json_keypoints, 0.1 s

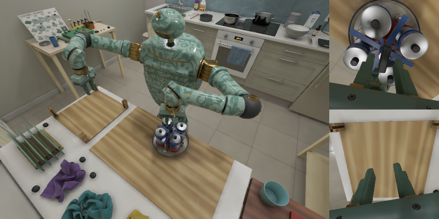R 433 -317 239, 0 0 -100, 100 8 0, 32. L 396 164 181, 0 0 -100, 33 -95 0, 33. Base. Camera 808 335 773, -60 -31 -74, -46 89 0
{"right": {"points": [433.2, -316.8, 358.6, 407.0, -319.1, 238.6, 458.9, -315.0, 238.5]}, "left": {"points": [396.7, 164.2, 300.7, 404.9, 139.4, 180.6, 387.8, 189.1, 180.7]}, "base": [0.0, 0.0, 0.000]}

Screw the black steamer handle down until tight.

{"right": {"points": [432.7, -317.1, 358.4, 406.7, -319.2, 238.4, 458.6, -315.1, 238.4]}, "left": {"points": [396.1, 164.1, 333.7, 404.5, 139.3, 213.7, 387.4, 189.0, 213.8]}}
